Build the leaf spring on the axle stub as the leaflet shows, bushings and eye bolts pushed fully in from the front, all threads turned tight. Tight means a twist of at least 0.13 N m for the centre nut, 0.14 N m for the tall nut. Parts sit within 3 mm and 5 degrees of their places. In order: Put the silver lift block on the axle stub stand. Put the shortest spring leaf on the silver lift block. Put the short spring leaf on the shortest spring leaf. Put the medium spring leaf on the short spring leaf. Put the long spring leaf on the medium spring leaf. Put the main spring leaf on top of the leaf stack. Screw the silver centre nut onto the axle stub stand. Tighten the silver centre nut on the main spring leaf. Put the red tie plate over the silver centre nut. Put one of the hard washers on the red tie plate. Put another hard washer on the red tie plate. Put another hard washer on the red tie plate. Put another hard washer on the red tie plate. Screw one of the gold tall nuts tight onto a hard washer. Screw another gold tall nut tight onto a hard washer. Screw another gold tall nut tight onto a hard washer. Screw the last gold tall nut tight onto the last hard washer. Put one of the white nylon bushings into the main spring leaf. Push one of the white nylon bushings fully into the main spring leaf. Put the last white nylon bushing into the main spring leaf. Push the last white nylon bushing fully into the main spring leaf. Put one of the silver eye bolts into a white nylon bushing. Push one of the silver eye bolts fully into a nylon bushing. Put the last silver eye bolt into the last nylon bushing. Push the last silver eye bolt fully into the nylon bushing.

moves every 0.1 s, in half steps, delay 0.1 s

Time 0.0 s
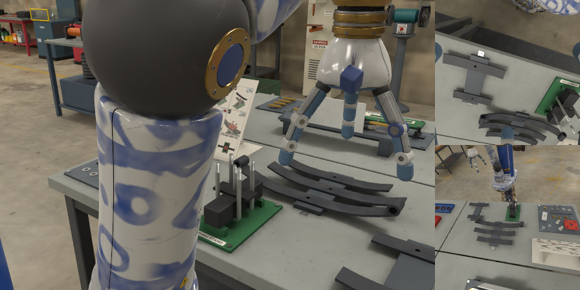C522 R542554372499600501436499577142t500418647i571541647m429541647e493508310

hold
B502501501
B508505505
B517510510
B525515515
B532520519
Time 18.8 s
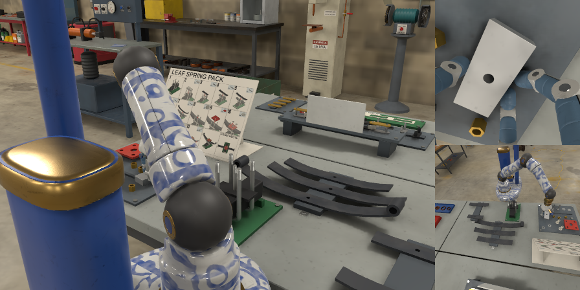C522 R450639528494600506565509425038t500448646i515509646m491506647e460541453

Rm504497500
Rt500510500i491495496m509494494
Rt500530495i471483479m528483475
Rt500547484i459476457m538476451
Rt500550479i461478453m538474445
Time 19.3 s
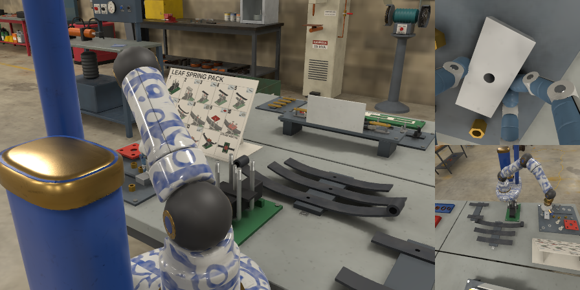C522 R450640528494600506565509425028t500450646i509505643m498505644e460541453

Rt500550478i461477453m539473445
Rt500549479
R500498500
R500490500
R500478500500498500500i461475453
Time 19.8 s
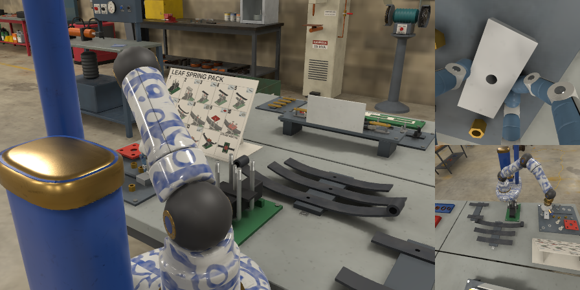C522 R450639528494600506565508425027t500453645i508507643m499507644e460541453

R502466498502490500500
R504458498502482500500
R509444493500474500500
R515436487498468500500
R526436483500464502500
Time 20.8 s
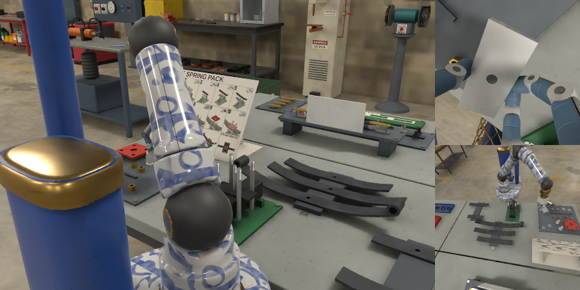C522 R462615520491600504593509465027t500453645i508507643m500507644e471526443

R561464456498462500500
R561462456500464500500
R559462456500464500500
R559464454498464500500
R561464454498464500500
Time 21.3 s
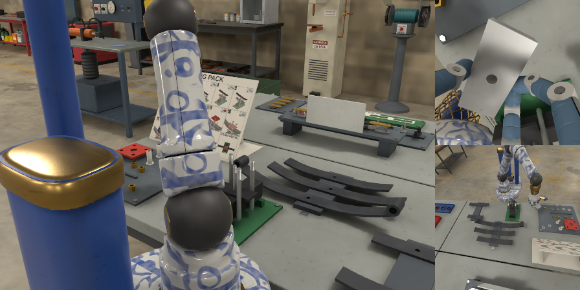C522 R477606508491600501600509498027t500453645i508507643m500507644e480517433

R561464456498462500500
R559464456498462500500
R559464456498464500500
R559464456498464500500
R561462456500464500500
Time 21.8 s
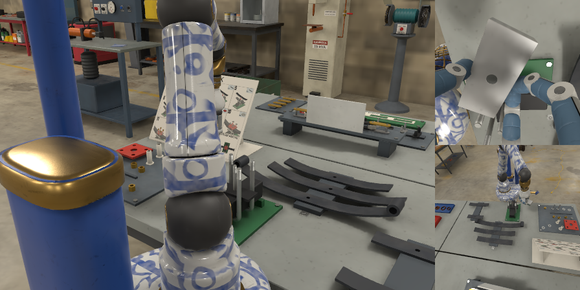C522 R493597496492600497594509532027t500453645i508507643m500507644e488511423

R561462456500464500500
R559464456498462500500
R557470458498462500500
R552480461498464500500
R541500470498464500500
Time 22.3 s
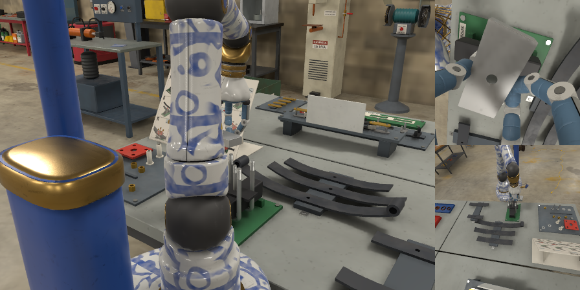C522 R508589485493600495578509562027t500453645i508507643m500507644e493507413

R528520481498466500500
R513534489498474500500
R507538495500484500500
R502524498500492500500
hold
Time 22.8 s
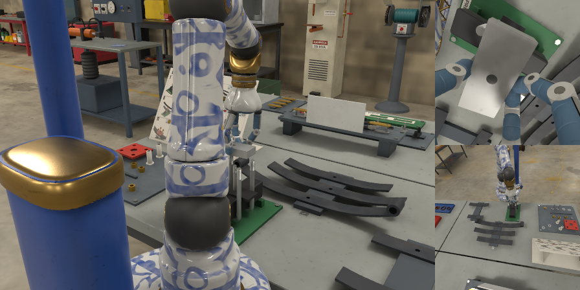C522 R513596481495600493562509578027t500453645i508507643m500507644e494507412

hold
hold
R501502494500506500500
R503504490500510500500
R503504488500512500500
R503504490500510500500
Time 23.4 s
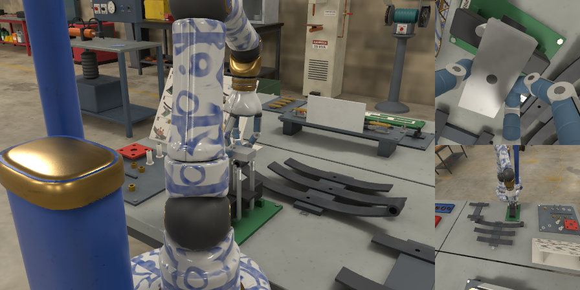C522 R514597480495600493564509576027t500453645i508507643m500507644e494507412

R501502494500506500500
hold
hold
R500502498
R501508494
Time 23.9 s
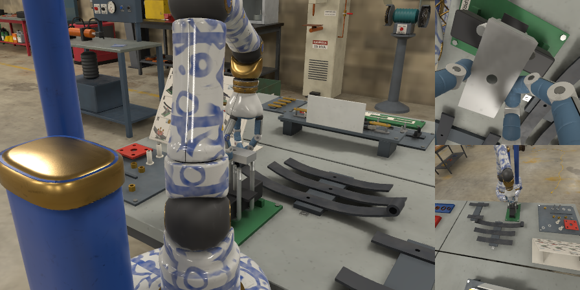C522 R514597478495600493568509573027t500453645i508507643m500507644e494507411

R500510496
R500510498
hold
hold
hold
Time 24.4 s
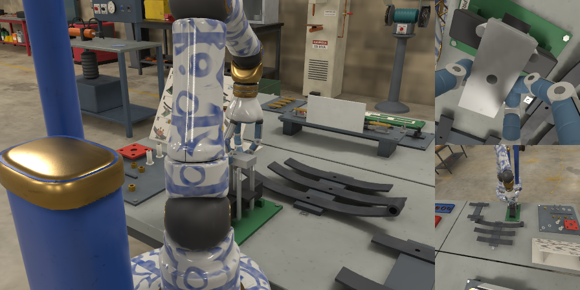C522 R514600478495600493568509573027t500453645i508507643m499507645e494507411

R500506500
R500514500
R500516500
R500510500
R500504500
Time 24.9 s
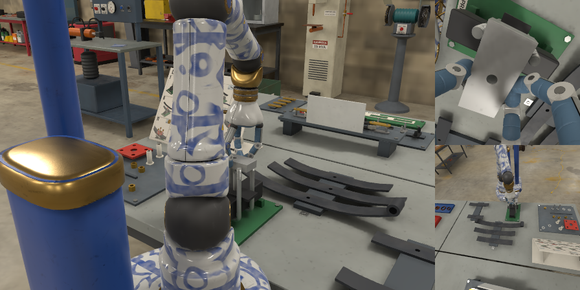C522 R514603478495600493568509573027t500453645i508507643m499507645e494507412

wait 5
R498500498
hold
hold
R500508498496500504500
R500516500491500507500t500547480m538471444
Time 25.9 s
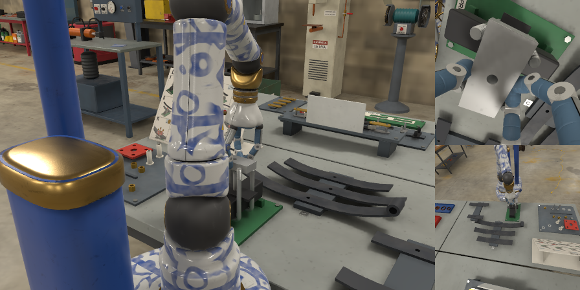C522 R514603478495600493568509573027t500454645i508507643m500507645e494507413

R500524498491500507500
R500534498493502505500
R500544496
R503548494m536472445
R503550494
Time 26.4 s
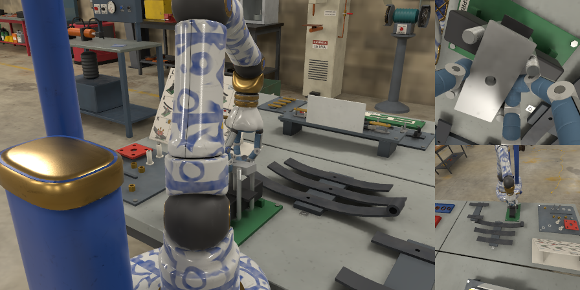C522 R514607479492599488566515573027t500452645i509506643m501506644e495509419

R501548494m537473446
R503538494e496508516
R503542492502504502500
R503540492504504500500i459476452
R501522492508504497500m536472445
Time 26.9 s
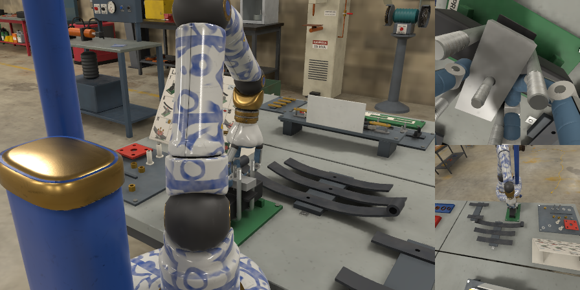C522 R514617478492599488566514573028t500452645i510506644m501506644e495511423

hold
R501506494
hold
hold
Rt500526494i474485480m524482477
R501502492t500499500i499500500m501500500
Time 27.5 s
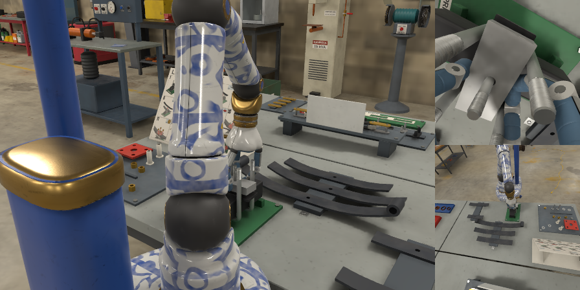C522 R514619478493599491567511574028t500453645i510506644m501506644e494511422

R501500492i500501500m499500500
Rt500498500i500500499m498499500
Rt500498500i499500499m498498499
R502496496t500498500i499500499m497498499
R502476496t500492500i510506500m485504500
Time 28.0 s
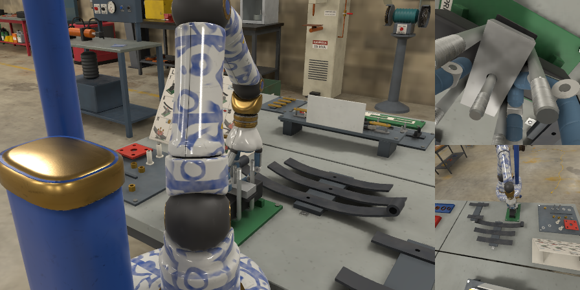C522 R514619478493599491567511573036t500449645i514508645m501511645e494511422

R500456496t500487501i521512501m470509501
R500446496t500484501i528516502m456515499
R500444496t500485501i526514501m449518495
R500442496t500492500m452515492
R500442500t500498500m478506498
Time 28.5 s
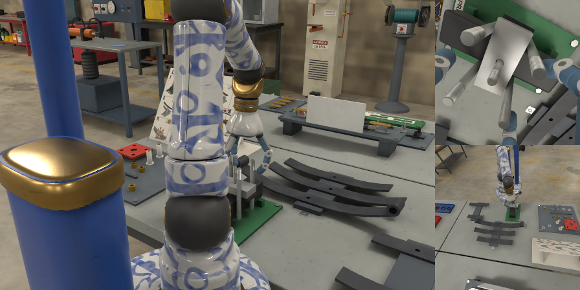C522 R514607477493599492567511573100t500430647i542524647m453528643e494509416

R504442500500500498500t500502500m502498504
R514446497t500503500m513494506
R543466490502502498500t500504500m513495504
R578492486502502498500t500504500
R597510480502502496500t500505500
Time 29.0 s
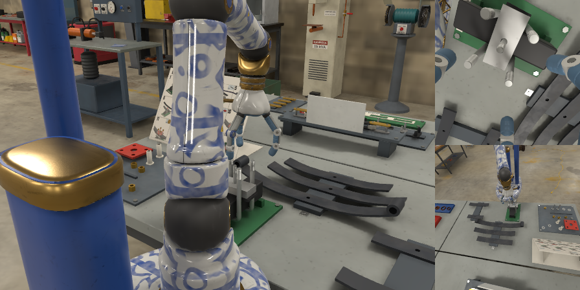C522 R520595476494600493568509573103t500433647i547527646m450529646e495507410

R603518478502500496500t500505500m501499501
R603520476504500496500t500505500
R601522474504502496500t500504500
R600522468503502494500t500504500
R598522464503502494500t500504500
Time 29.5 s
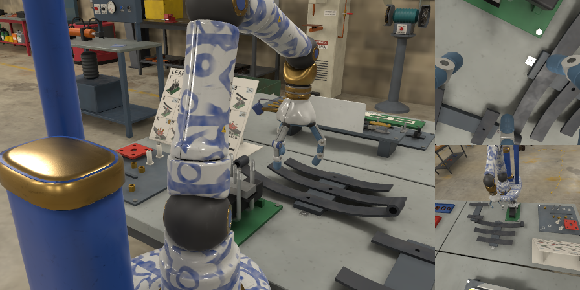C522 R546600471496600496569505572097t500440647i547527646m452527647e500508415

R596522462t500504500
R595524457504500496500e530512521
R593524453505500494500
R592522449503502494500
R590522447502502496500
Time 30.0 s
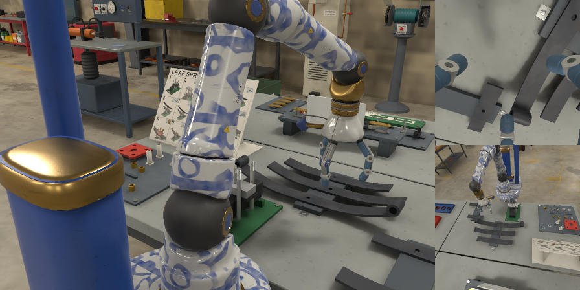C522 R572606460499600499570501572094t500444647i547527646m452527647e509512420

R588524447504502496500
R588524447505502494500
R590524445
R590524445502500496500
R588524447502500496500
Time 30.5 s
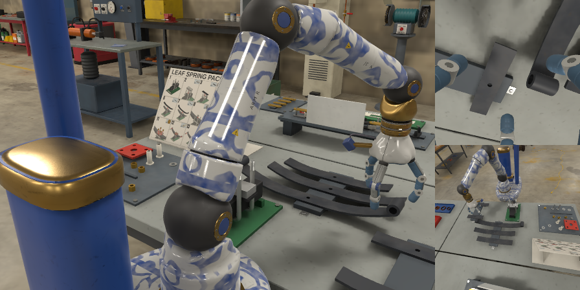C522 R596612446502600502571497570094t500445647i547527646m452527647e522517423

R584524448505502494500
R577528454
R554538467502500496500e542530504
R526544485502500496500
R506528497
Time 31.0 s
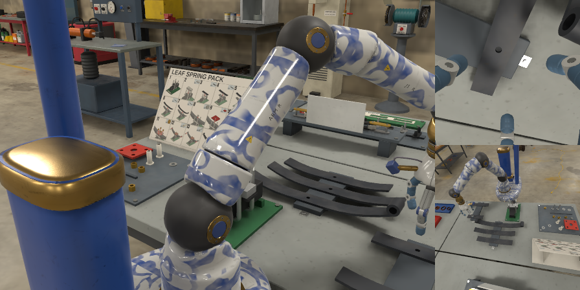C522 R614621435504600505571493570094t500445647i547527646m452527647e538526422

R500510498
R500500500
hold
hold
hold
R500522502500506500500
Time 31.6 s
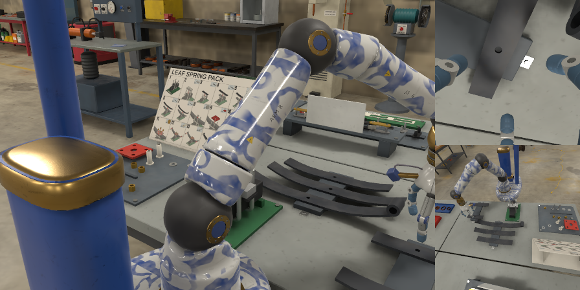C522 R615623435505600505571492570094t500445647i547527646m452527647e539527423

R501544506500510500500
R503556508500510500500
R501552506500510500500
R502540502500508500500
R500526502
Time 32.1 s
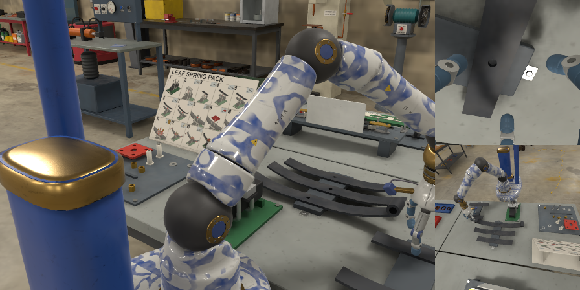C522 R615634436505600505577493564094t500445647i547527646m452527647e542531426

R500520500
R498516500t500502500i497499500m502499500
R500510500t500504500i495498500m504498500
Rm504498500
Rt500505501i496497500m504498500
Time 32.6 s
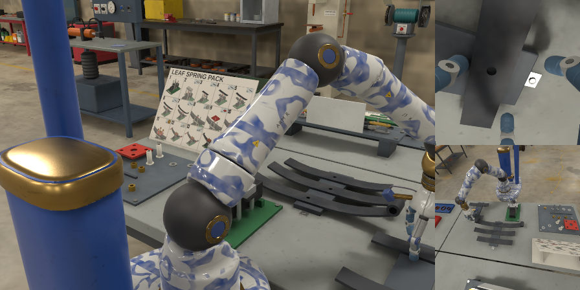C522 R615638436505600504577494563090t500446646i544526646m454526647e544533427

R500508502502498496500i496497500m504498500
R500506502502496496500t500505501i496497500m504498500
R502508504t500505500i496498500m504498500
R502508504502494498500t500505500i496498500m504498500
R500508504502490498500i496498500m504498500
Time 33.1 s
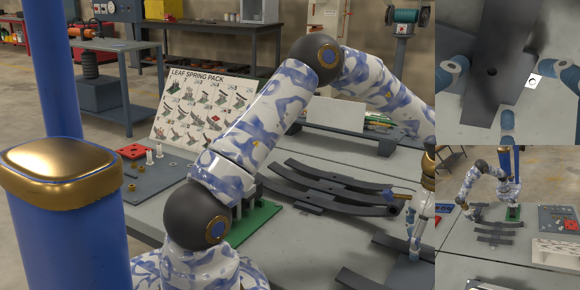C522 R615638436505600504576494564081t500447646i539522646m459523647e544533427

R499506506502486496500t500506500i496498500m504497500
R499506506504486496500i496498500m504497500
R499506506504486496500i496498500m505497500
R499506506502486496500i496497500m505498500
R500506504502486498500t500506501i496497500m505498500
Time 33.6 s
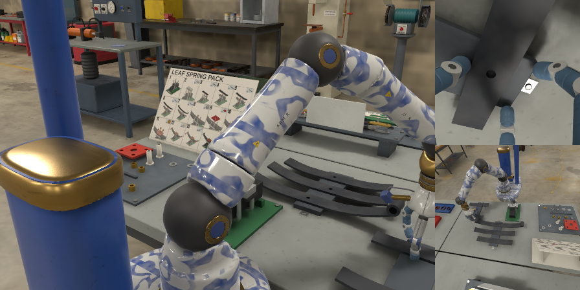C522 R614638437504600504568494573071t500448646i533519647m465520647e544533426

R500506504502488498500i496497500m505497500
R500506502504492498500t500501501i496498500m505497500
Ri496498500m505497500
Ri496498500m505497500
Ri496498500m505497500
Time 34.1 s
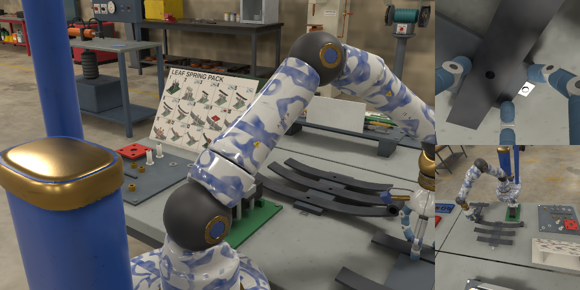C522 R613637438503600505563494577061t500449647i528516647m473516647e544532425

Ri496498500m505497500
Ri496498500m505497500
Ri496498500m505497500
Ri496498500m505497500
Ri496498500m505497500
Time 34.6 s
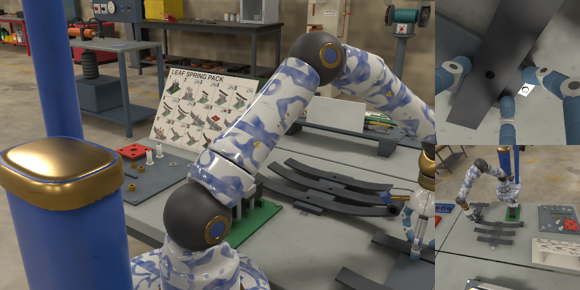C522 R613637438504600505563494577051t500449647i522513647m480512647e544532425

Ri496498500m505497500
Ri496497500m505497500
Ri496497500m505497500
Ri496497500m505497500
Ri496498500m505497500
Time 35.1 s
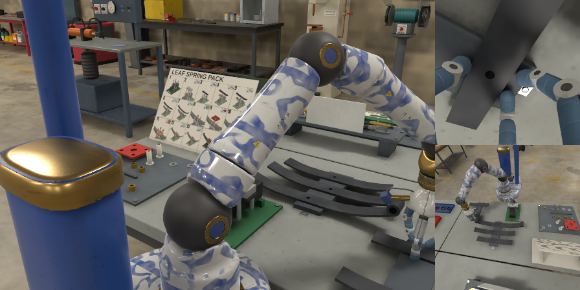C522 R613637438504600505563494577041t500449647i516509647m487508647e544532425

Ri495498500m505497499
Ri495498500m506497499
Ri495497500m505497500
Ri495497500m505497500
Ri495497500
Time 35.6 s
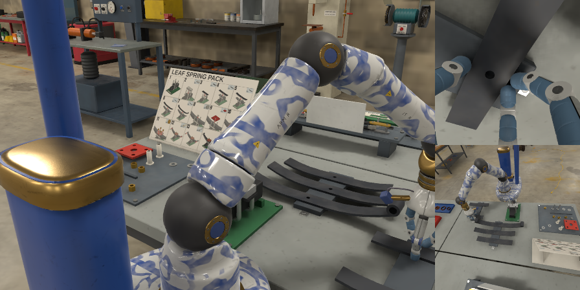C522 R613637438504600505563494577032t500448647i510506647m494505647e544532425

Ri495497500
Rt500509499i490494494m511493493
Rt500529494i471483474m530481472
Rt500546484i459476450m542475447
Rt500551479i458476442m543475438
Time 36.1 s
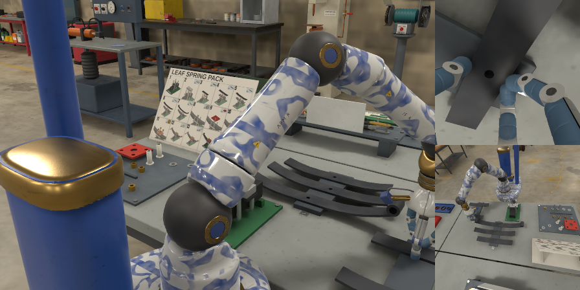C522 R613637438504600505563494577025t500450646i506503646m496503647e544532425

Rt500550479i457475442m544474438
Rt500543481i458476443m544474439
hold
R500500502
R500488502t500543482
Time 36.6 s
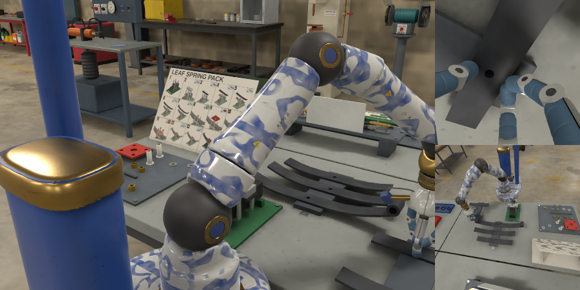C522 R613637438504600505563494578020t500457644i505503646m496503646e544532425

R500466502502500498500
R496440502m544474438
R485416509
R475404513498500500500
R457406524
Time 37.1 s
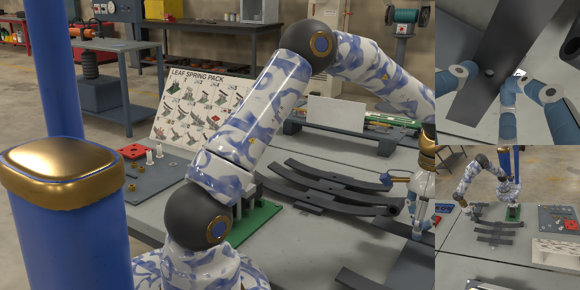C522 R611624439505600506563493578020t500457645i505503645m496503646e539527423

R442416532498500502500
R430430539
R419444544498498504500
R413458549
R408468551498500502500
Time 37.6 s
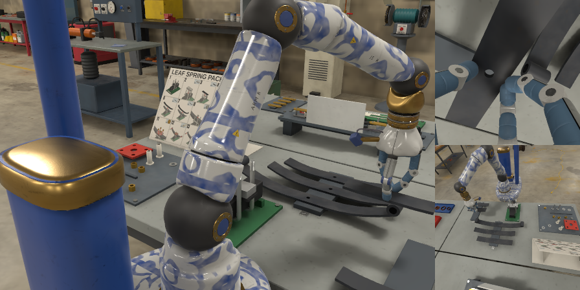C522 R594606448504600504562494578020t500457645i505503645m496503646e523516420

R408472551498500502500
R408470553
R408472553
R407472549498500504500
R405472547
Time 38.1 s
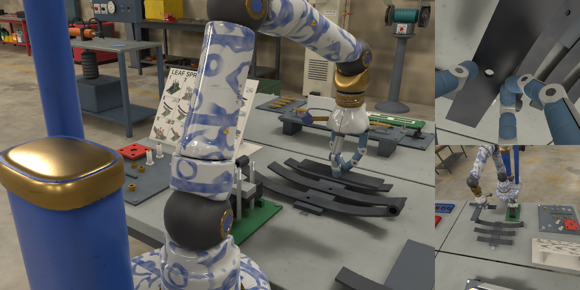C522 R570599462503600503562496578020t500457645i505503645m496503646e508510415

R405472545
R401472540
R402472536498498502500
R400474532
R399474528498500504500
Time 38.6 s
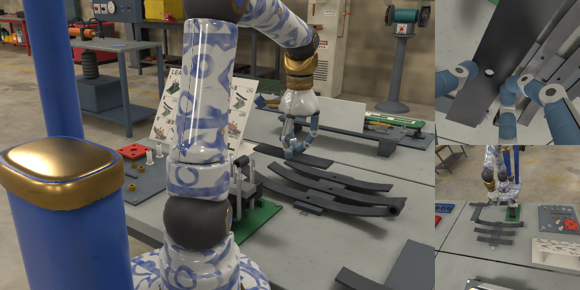C522 R544593472503600502562497579020t500457645i505503645m496503646e500507408

R397474526
R399478524
R403494522498498504500
R414514519
R446536513
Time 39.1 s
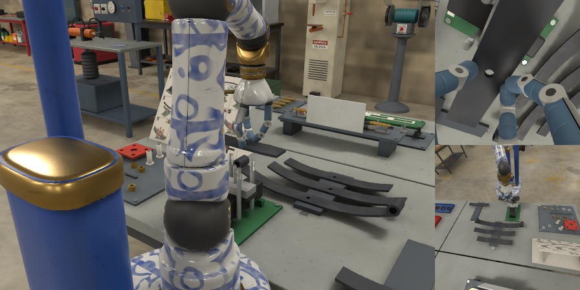C522 R518589478501600500561499579020t500457645i505503645m496503646e495505404

R478544504
R496530500
hold
hold
hold
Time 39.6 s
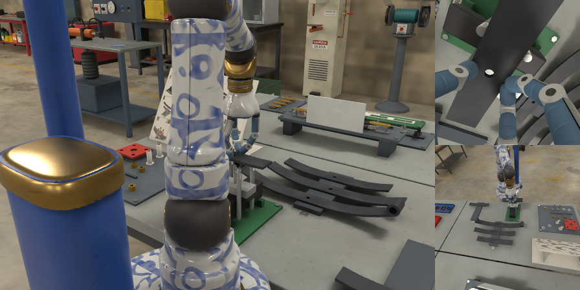C522 R513597479500600500561500579020t500457645i505503645m496503646e494506406

hold
R502504502
R502510502
R502512502
R500510500
hold
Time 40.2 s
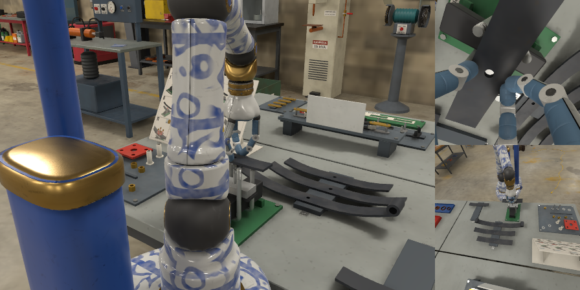C522 R513599480500600500561500579020t500457645i505503645m496503646e494506407

hold
hold
R500504498
R500512498
R500514500
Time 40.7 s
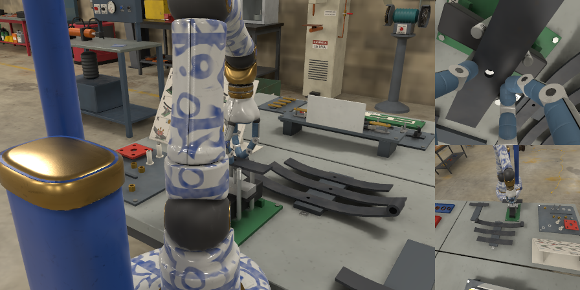C522 R513600480500600500561500579020t500457645i505503645m496503646e494506408

R500510500
R500504500
hold
hold
R502504500493500505500
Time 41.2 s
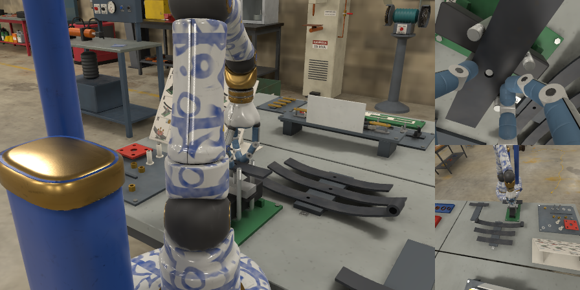C522 R514603480500600500561500579020t500457645i505503645m496503646e494506409

R502512502489502509500
R502520502489502509500e498510536
R502520500493502505500
R500524500496502504500
R502526500498500502500
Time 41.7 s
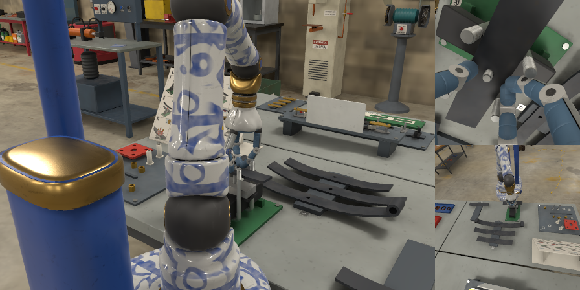C522 R514607480495600493562508578020t500457645i505503645m496503646e494508415

R500526500500500500500
R500522498502500498500
R498516498507500495500
R496510498511500493500
R498502498509500495500
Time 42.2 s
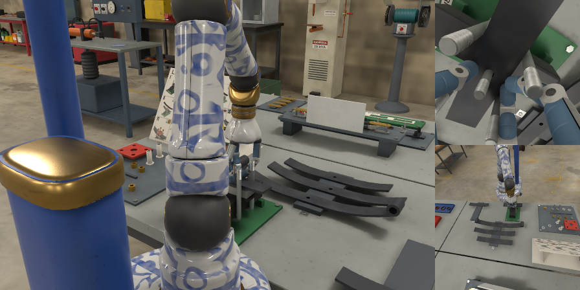C522 R514614480497600496562505578020t500457645i505503645m496503646e495509418

hold
hold
Rt500543482i459476445m544474440
R500496498t500532490i471483468m532481465
R500494498t500508500i500500494m503498492
Rt500491502i537522502m467518501
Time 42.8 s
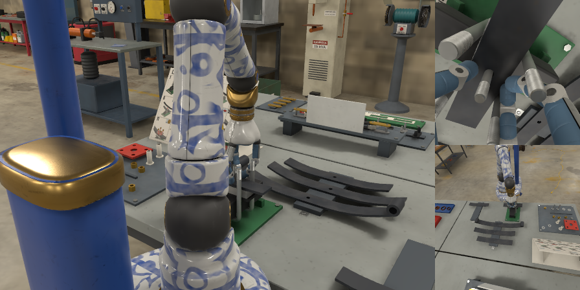C522 R514614480499600498562502578020t500457645i505503645m496503646e494508416

Rt500487502i545526501m453526500
R500492500t500485501i548527499m448528499
R500474500t500494500i522512498m460521493
R500454500i505502500m489506498
R500442500i496498502m504498502
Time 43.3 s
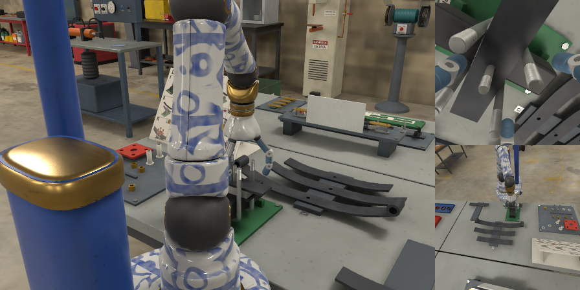C522 R514610480499600498562502578106t500444647i552530645m443533643e494508414

R500442498t500501500i496498501m510494504
R506440497m508496502
R521444494500500498500
R554468483
R587498473
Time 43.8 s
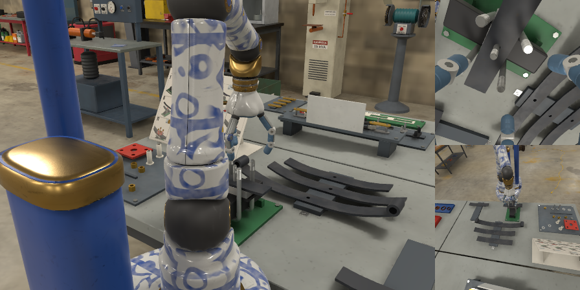C522 R517595479499600499562501578095t500445647i548528646m452528646e494506407

R606516467500500498500
R608522465502500498500
R606522463
R607522461502500496500
R601522454
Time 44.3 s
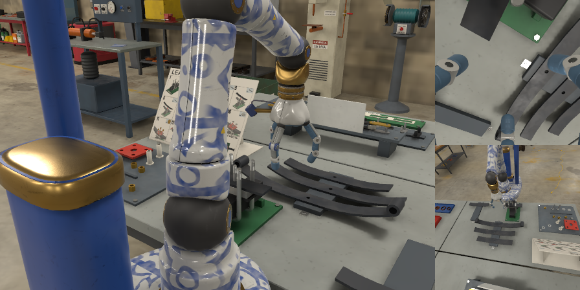C522 R544599470500600500562500578095t500445647i548528646m452528646e499507409

R596522443
R589522433500502498500
R582522426502502496500
R571524415502500496500
R564524408
